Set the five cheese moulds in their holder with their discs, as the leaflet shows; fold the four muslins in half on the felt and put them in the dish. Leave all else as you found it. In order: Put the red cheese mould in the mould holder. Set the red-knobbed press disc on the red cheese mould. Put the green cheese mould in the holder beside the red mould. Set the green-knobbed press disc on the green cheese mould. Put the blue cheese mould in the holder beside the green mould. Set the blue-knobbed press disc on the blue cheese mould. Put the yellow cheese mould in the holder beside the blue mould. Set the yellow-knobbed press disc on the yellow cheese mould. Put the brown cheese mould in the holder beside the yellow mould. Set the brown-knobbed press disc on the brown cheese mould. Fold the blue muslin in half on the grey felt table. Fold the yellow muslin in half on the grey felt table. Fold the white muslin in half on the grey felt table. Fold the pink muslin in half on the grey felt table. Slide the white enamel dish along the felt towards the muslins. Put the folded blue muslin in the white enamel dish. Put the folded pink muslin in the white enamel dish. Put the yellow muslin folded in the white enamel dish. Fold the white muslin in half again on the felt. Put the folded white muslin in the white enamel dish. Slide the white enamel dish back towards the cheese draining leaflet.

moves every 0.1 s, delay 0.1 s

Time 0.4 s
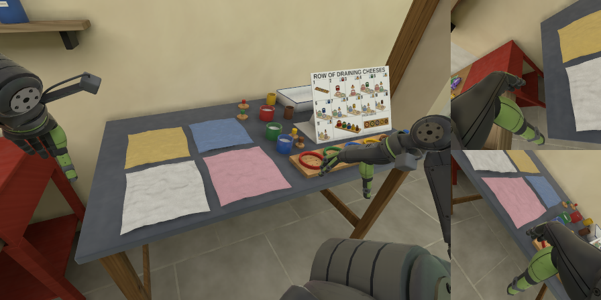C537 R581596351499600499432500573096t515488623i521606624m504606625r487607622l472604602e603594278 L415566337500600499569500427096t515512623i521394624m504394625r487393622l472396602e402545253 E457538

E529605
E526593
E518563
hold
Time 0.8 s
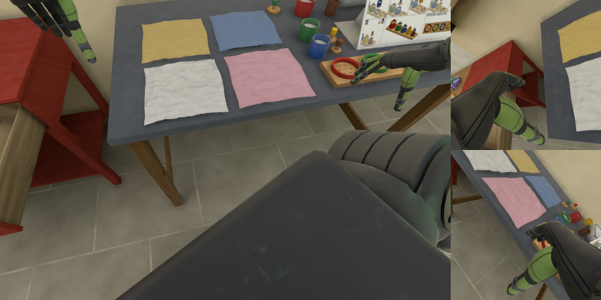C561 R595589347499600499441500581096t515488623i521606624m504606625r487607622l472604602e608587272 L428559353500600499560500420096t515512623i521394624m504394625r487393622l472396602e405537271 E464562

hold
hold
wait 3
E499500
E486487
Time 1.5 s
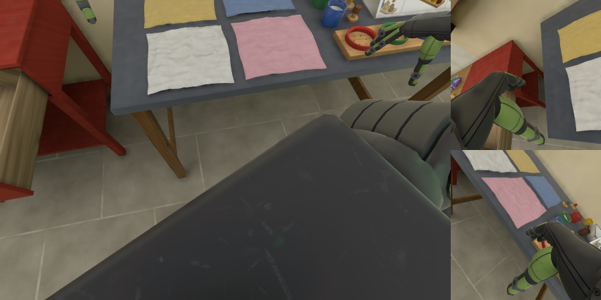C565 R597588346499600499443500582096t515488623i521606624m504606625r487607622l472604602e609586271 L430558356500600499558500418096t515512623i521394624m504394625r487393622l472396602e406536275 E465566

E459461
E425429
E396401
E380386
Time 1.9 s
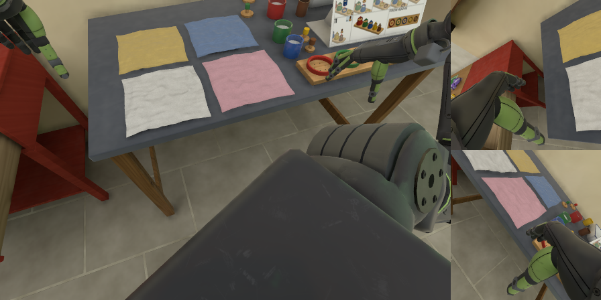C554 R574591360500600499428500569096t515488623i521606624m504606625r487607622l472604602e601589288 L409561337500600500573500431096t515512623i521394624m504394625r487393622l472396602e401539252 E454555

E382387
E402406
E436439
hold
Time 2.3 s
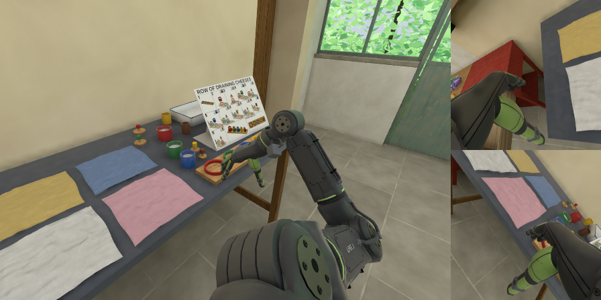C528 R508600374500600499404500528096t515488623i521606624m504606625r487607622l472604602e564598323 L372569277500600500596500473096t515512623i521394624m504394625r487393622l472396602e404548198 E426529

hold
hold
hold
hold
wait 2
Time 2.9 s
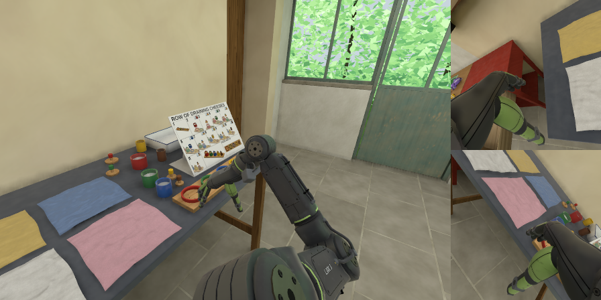C524 R497601373500600499402500521096t515488623i521606624m504606625r487607622l472604602e557599327 L368571267500600500598500480096t515512623i521394624m504394625r487393622l472396602e406549191 E422525

R500495499e500496500 L500496499e500496501
R500488499e500489500 L500489499e500489501
R500480499e500481501 L500480499e500481502
R500474499e499477502 L500474499e501477502
R500472499e499476503 L501473499e501475502
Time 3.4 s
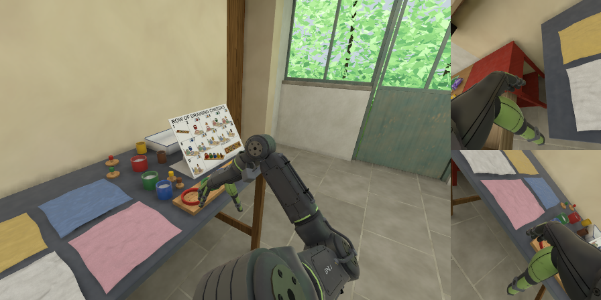C524 R497601373500600499402500521096t515488623i521606624m504606625r487607622l472604602e557599327 L368571267500600500598500480096t515512623i521394624m504394625r487393622l472396602e406549191 E422525

R500475499e500478501 L500476499e501477502
R501478499e500479500 L500479499e500479502
R501480499e500480499 L500481499e500480501
R500485499e501482497 L500486498e499483500
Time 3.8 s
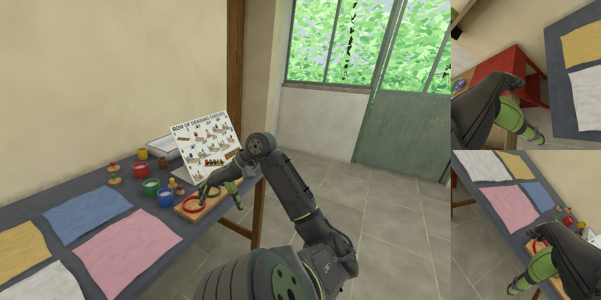C524 R497599373500600499402500521096t515488623i521606624m504606625r487607622l472604602e557598328 L368569267500600500598500480096t515512623i521394624m504394625r487393622l472396602e406548191 E422525

L500494498
hold
L501499499
hold
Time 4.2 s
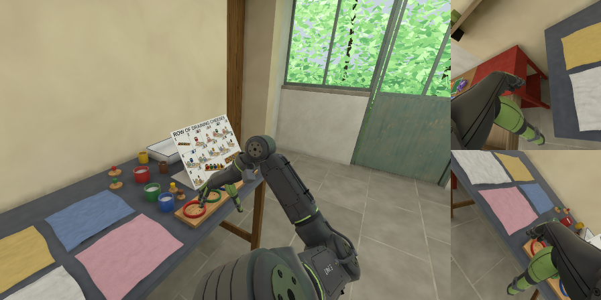C524 R497601373500600499402500521096t515488623i521606624m504606625r487607622l472604602e557599327 L368572267501600500598499480096t515512623i521394624m504394625r487393622l472396602e406550191 E422525

hold
hold
B502499496
B506497489
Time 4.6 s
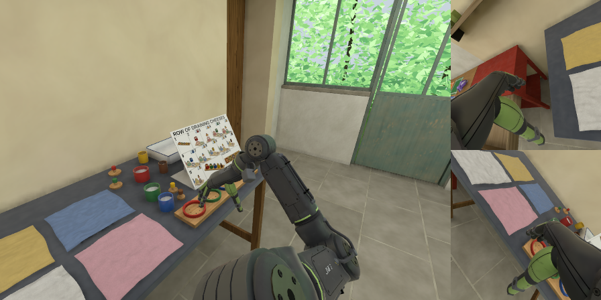C524 R497601373500600499402500521096t515488623i521606624m504606625r487607622l472604602e557599327 L368571267500600500598500480096t515512623i521394624m504394625r487393622l472396602e406549191 E422525

B511495480
B515493473
B518491466
B521489460
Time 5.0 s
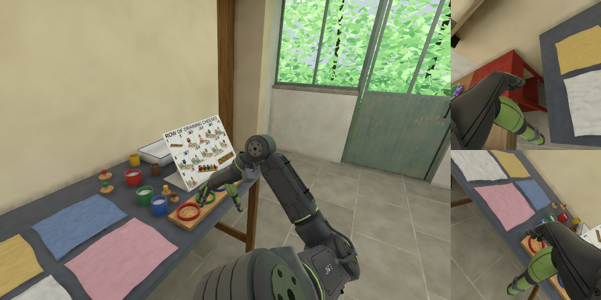C524 R497601374500600499402500521096t515488623i521606624m504606625r487607622l472604602e556599327 L368571267500600500598500480096t515512623i521394624m504394625r487393622l472396602e406549191 E422525

B525487453
B529485447
B532483441
B534481436
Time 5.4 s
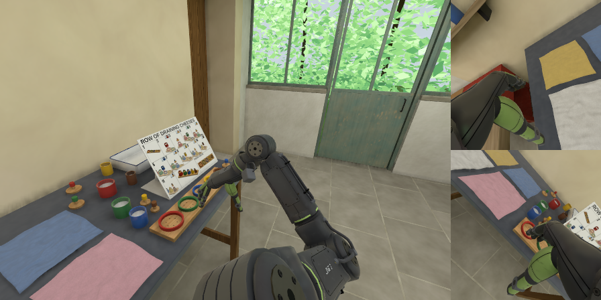C524 R497601374500600499402500521096t515488623i521606624m504606625r487607622l472604602e557599327 L368571267500600500598500480096t515512623i521394624m504394625r487393622l472396602e406549191 E422525

B536480431
B538479427
B540478423
B541477421
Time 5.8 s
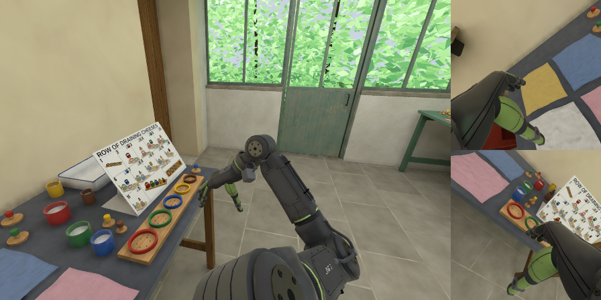C524 R497601374500600499402500521096t515488623i521606624m504606625r487607622l472604602e557599327 L369571267500600500598500480096t515512623i521394624m504394625r487393622l472396602e406549191 E422525

B542476418
B543475417
B544475416
B544476417
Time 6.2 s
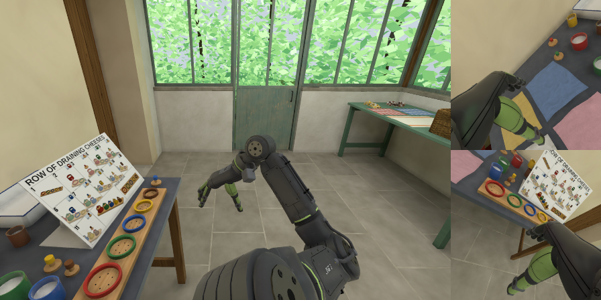C524 R497601374500600499402500521096t515488623i521606624m504606625r487607622l472604602e557599327 L369571267500600500598499480096t515512623i521394624m504394625r487393622l472396602e407549191 E422525

B543476418
B543476418
B542476420
B540477423
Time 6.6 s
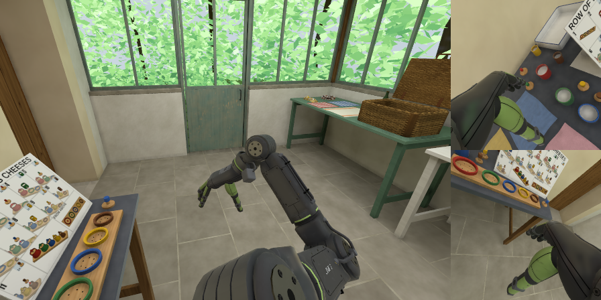C524 R497601374500600499402500521096t515488623i521606624m504606625r487607622l472604602e557599327 L369571267501600500598499480096t515512623i521394624m504394625r487393622l472396602e407549191 E422525

B538479427
B537480430
B534481434
B531483440
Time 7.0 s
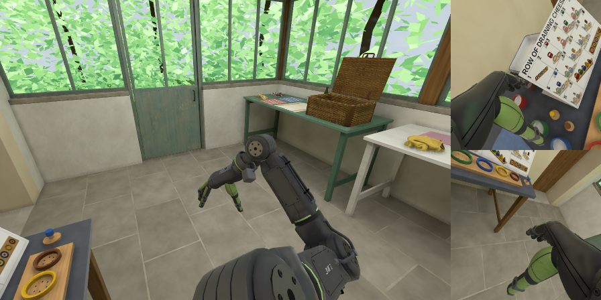C524 R497601373500600499402500521096t515488623i521606624m504606625r487607622l472604602e557599327 L369571267500600499598499480096t515512623i521394624m504394625r487393622l472396602e407549191 E422525

B529485446
B526487452
B522488458
B519490465
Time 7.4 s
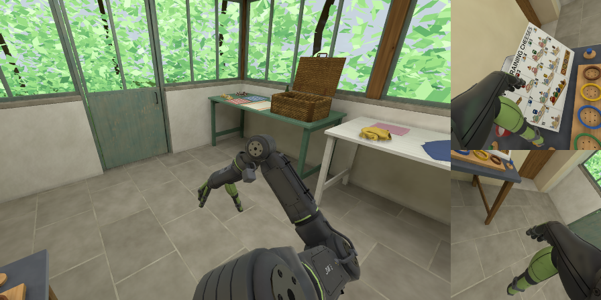C524 R497601373500600499402500521096t515488623i521606624m504606625r487607622l472604602e557599326 L369571267500600499598499480096t515512623i521394624m504394625r487393622l472396602e407549190 E422525

B515493472
B511495479
B507497487
B503499494
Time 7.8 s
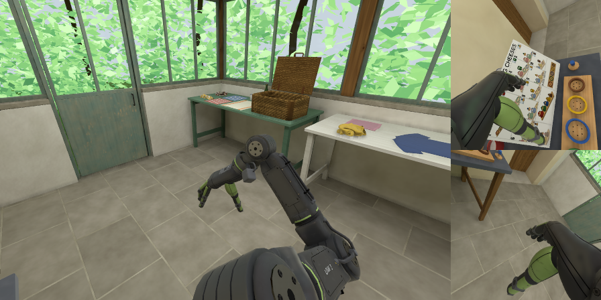C524 R497601373500600499402500521096t515488623i521606624m504606625r487607622l472604602e558599326 L369571266500600499598499480096t515512623i521394624m504394625r487393622l472396602e407549190 E422525

hold
hold
hold
hold
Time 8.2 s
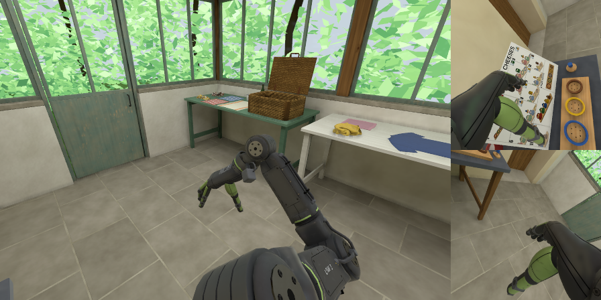C524 R497601373500600499402500521096t515488623i521606624m504606625r487607622l472604602e557599327 L368571266500600500598500480096t515512623i521394624m504394625r487393622l472396602e406549191 E422525

hold
E511502
E533506
E562513
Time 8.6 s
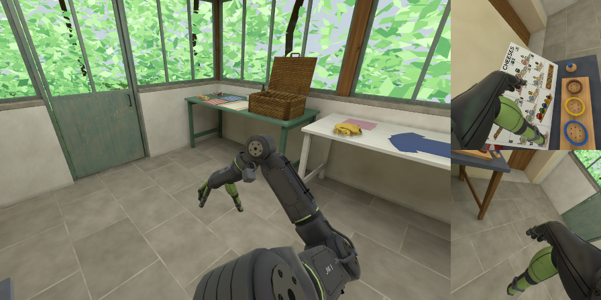C524 R498601373500600499402500522096t515488623i521606624m504606625r487607622l472604602e558599326 L369571268500600500598500479096t515512623i521394624m504394625r487393622l472396602e406549191 E423525

E592519
E619525
E641529
E656532
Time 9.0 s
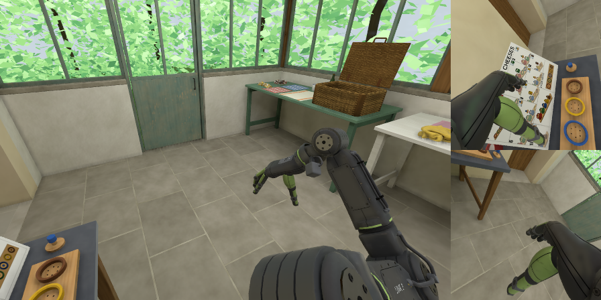C528 R547599366500600499415500553096t515488623i521606624m504606625r487607622l472604602e587597302 L390569310500600500585500448096t515512623i521394624m504394625r487393622l472396602e399548225 E442529

E663534
E662534
E654532
E638529
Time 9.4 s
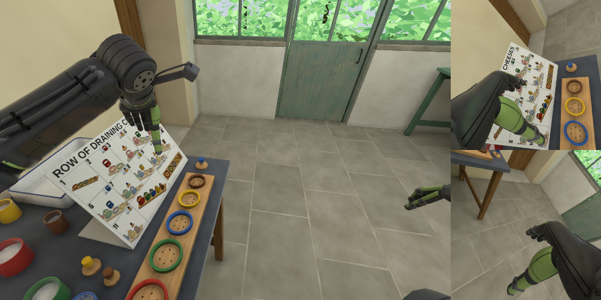C536 R624596306499600500468500595096t515488623i521606624m504606625r487607622l472604602e614594231 L466566362500600499533500406096t515512623i521394624m504394625r487393622l472396602e420545291 E481537

E616524
E587518
E555511
hold
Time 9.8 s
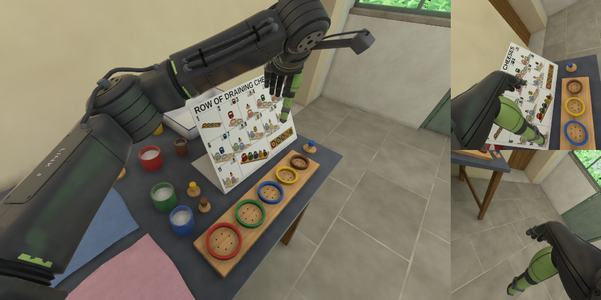C543 R646594233499600500521500598096t515488623i521606624m504606625r487607622l472604602e598592173 L540564362500600500479500402096t515512623i521394624m504394625r487393622l472396602e464542325 E512544

hold
hold
hold
hold
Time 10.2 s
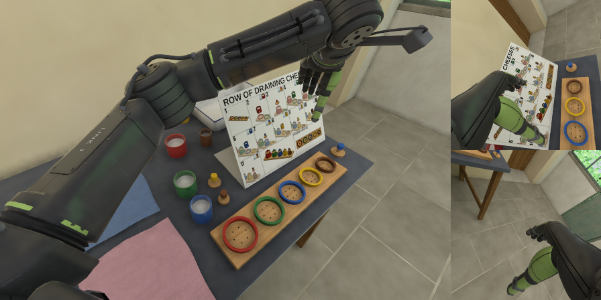C544 R645594219499600500531500595096t515488623i521606624m504606625r487607622l472604602e592592164 L552564358500600500470500405096t515512623i521394624m504394625r487393622l472396602e473542328 E518545

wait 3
Li501500500r500513502l500503502
Li502500500m501500500r500540494l502524507
Li502500500m502500500r502561468l506556494
Lr503551450l507561465
Lr502525452l504538454
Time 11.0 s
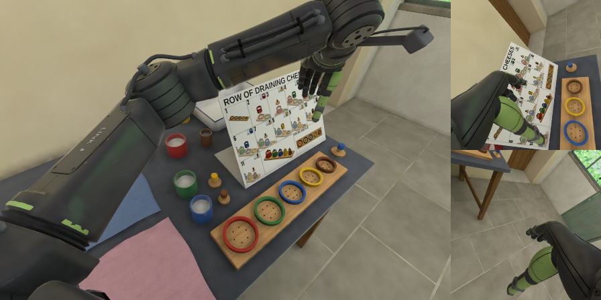C544 R645594219499600500531500595096t515488623i521606624m504606625r487607622l472604602e592592164 L552564358500600500470500405096t515512623i523395624m505394625r487435614l474424609e473542328 E518545

Lr501505474l502510464
Ll500499488
L498499500l501500498
L491499499r500500499l501500498
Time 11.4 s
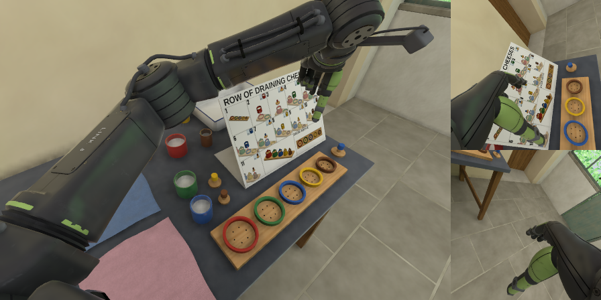C544 R645594219499600500531500595096t515488623i521606624m504606625r487607622l472604602e592592164 L552564358500600500470500405096t515512623i523394624m506394625r490460567l478462562e473542328 E518545

L480499498l500499497
L467499498500499500500e469496507
L455500498e457495508
L449500498500498500500e455502507
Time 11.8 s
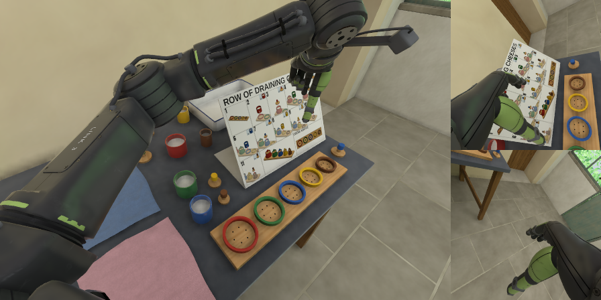C544 R645594219499600500531500595096t515488623i521606624m504606625r487607622l472604602e592592164 L545564357500600500470500405096t515512623i523394624m506394625r490460566l478461560e465542330 E518545

L450500499e456505504
L453500501499499500500
L453500502499499500500
L455501504500499500500
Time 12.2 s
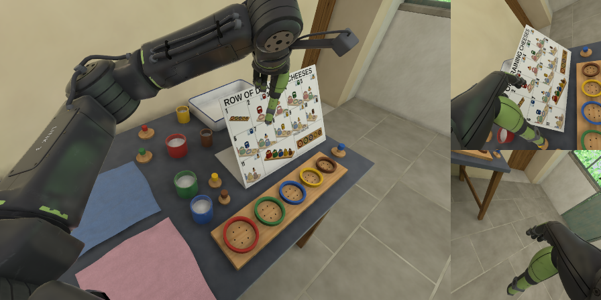C544 R645594219499600500531500595096t515488623i521606624m504606625r487607622l472604602e593592164 L524564357500600500472500404096t515512623i523394624m506394625r490460566l478461560e445544332 E518545

L456501507500498500500
L457501510
L459502512
L461503515500499500500e469504490
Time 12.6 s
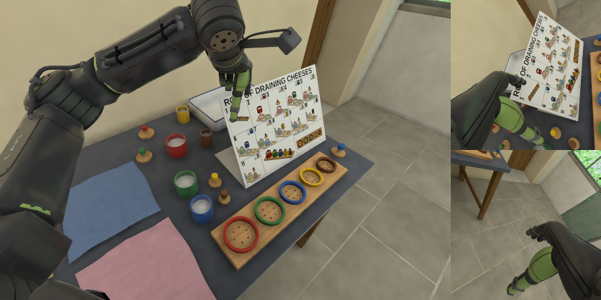C544 R645594219499600500531500595096t515488623i521606624m504606625r487607622l472604602e593592164 L505565360501600500474500403096t515512623i523394624m506394625r490460566l478461560e428547330 E518545

L463503518500498500500e471502489
L462505521500498500500e472503488
L461509522500498500500
L460512524500498500500
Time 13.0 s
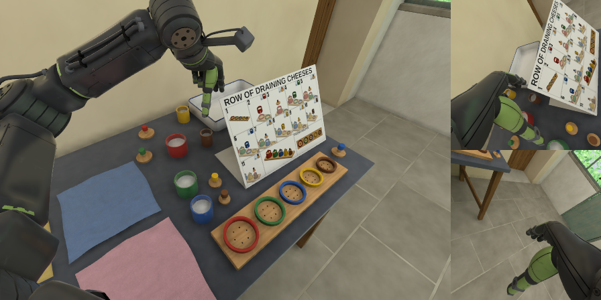C544 R645594219499600500531500595096t515488623i521606624m504606625r487607622l472604602e593592164 L489567367500600500476500403096t515512623i523394624m506394625r490460566l478461560e415549325 E518545

L460518526500497500500
L461521526
L463524525500498500500
L466526523500498500500
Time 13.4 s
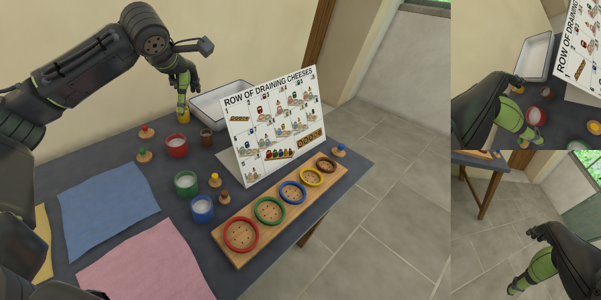C544 R645594219499600500531500595096t515488623i521606624m504606625r487607622l472604602e593592164 L472574378500600500480500402096t515512623i523394624m506394625r490460566l478461560e404553319 E518545

L469528521500497500500
L475528518
L480529516501498500500
L485532513
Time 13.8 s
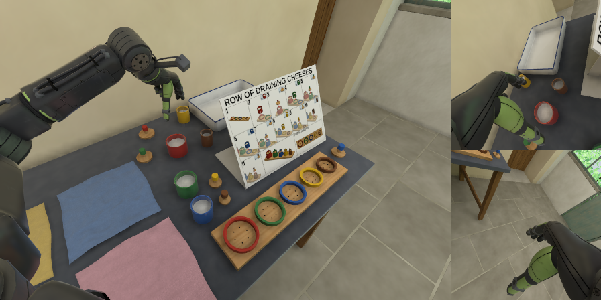C544 R645594219499600500531500595096t515488623i521606624m504606625r487607622l472604602e593592164 L459586387500600499483500401096t515512623i523394624m506394625r490460566l478461560e399558314 E518545

L488536511
L491540511
L493544510
L496540507
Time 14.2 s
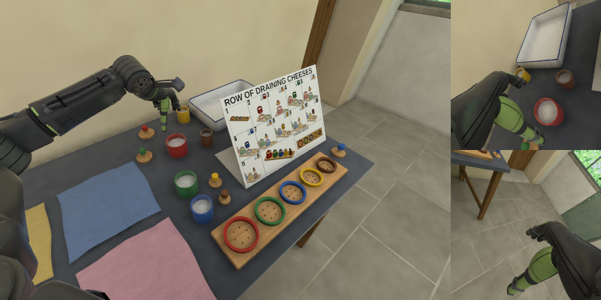C544 R645594219499600500531500595096t515488623i521606624m504606625r487607622l472604602e593592164 L453602392500600500484500401096t515512623i523394624m506394625r490460566l478461560e397563312 E518545

L498530504
L499517502
L500507501
hold
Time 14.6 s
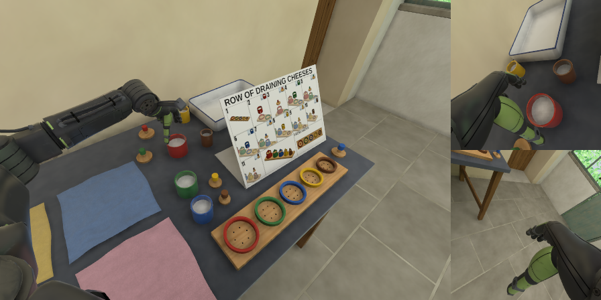C544 R645594219499600500531500595096t515488623i521606624m504606625r487607622l472604602e593592164 L452615394500600500484500401096t515512623i523394624m506394625r490460566l478461560e398568312 E518545

hold
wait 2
L499498500
hold
hold
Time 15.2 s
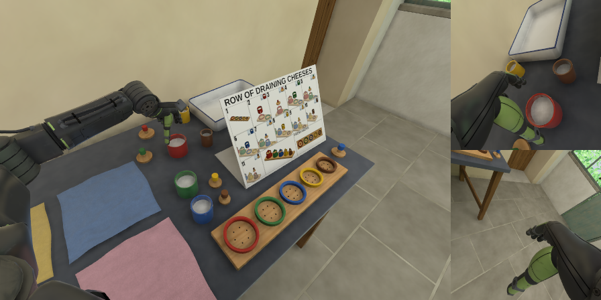C544 R645594219499600500531500595096t515488623i521606624m504606625r487607622l472604602e593592164 L452616394500600500484500401096t515512623i523394624m506394625r490460566l478461560e398568312 E518545

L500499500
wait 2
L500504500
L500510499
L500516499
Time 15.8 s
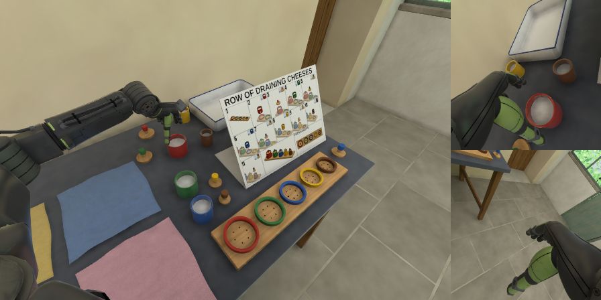C544 R645594219499600500531500595096t515488623i521606624m504606625r487607622l472604602e593592164 L452617394500600500484500401096t515512623i523394624m506394625r490460566l478461560e398568312 E518545

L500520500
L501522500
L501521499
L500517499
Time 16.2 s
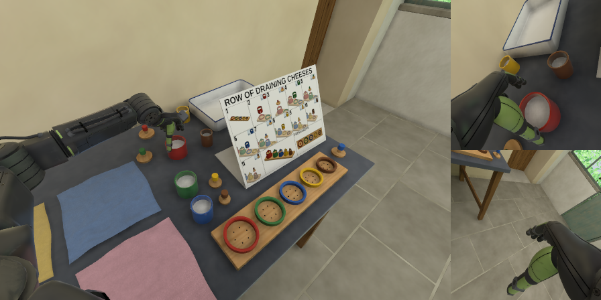C544 R645594219499600500531500595096t515488623i521606624m504606625r487607622l472604602e593592164 L452625394500600500484500401096t515515622i523394624m506394625r490460566l478461560e399571311 E518545

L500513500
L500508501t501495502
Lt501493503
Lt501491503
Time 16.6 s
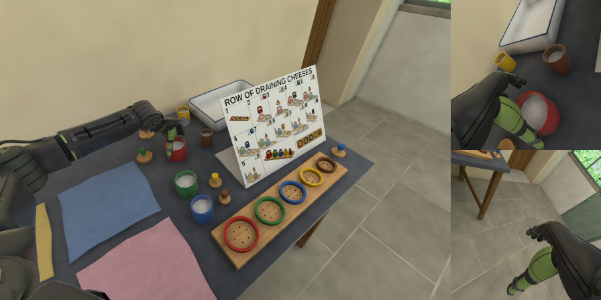C544 R645594219499600500531500595096t515488623i521606624m504606625r487607622l472604602e593592164 L452629394500600500484500401096t515517621i523394624m506394625r490460566l478461560e400573312 E518545

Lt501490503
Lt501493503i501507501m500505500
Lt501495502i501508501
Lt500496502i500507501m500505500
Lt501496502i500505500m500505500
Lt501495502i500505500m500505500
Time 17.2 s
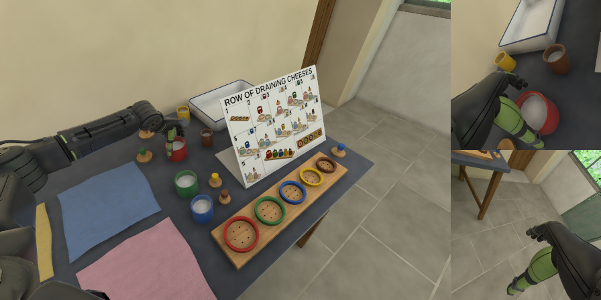C544 R645594219499600500531500595096t515488623i521606624m504606625r487607622l472604602e593592164 L452630394500600500484500401096t514518621i524402625m506399625r490460566l478461560e400573312 E518545

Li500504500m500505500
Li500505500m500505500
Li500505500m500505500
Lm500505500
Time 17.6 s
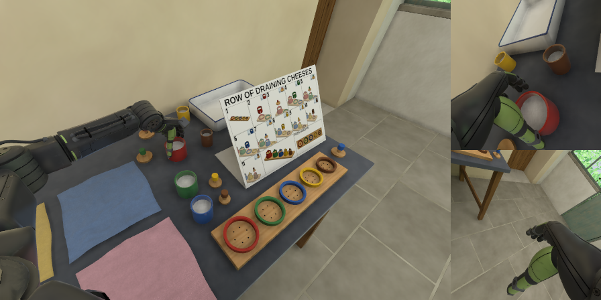C544 R645594219499600500531500595096t515488623i521606624m504606625r487607622l472604602e593592164 L452630394500600500484500401096t514518621i524409626m506406625r490460566l478461560e400573312 E518545

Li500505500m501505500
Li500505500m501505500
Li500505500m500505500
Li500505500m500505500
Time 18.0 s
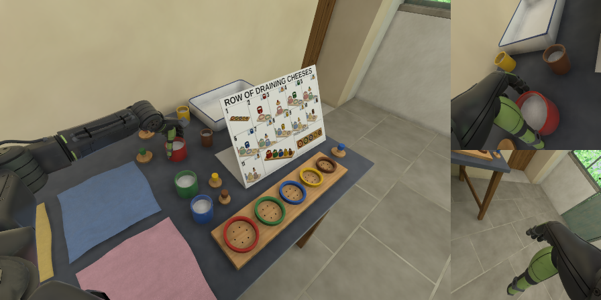C544 R645594219499600500531500595096t515488623i521606624m504606625r487607622l472604602e593592164 L452630394500600500484500401089t515518621i524415625m507412625r490460566l478461560e400573312 E518545

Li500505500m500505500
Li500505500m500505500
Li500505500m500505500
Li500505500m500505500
